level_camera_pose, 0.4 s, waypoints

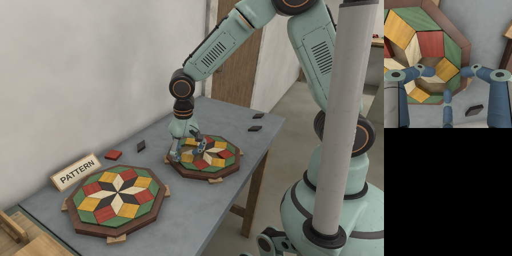R -11 485 679, 3 100 4, -100 3 -5, 53, tips 0 -34 135, 29 17 135, -30 17 136. Base. Camera 525, 2 49 87, 100 -3 0
R497621420503600504400503495053t500500500i500500500m500500500 B500500500

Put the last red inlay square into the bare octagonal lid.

R465618423500600502408499538053
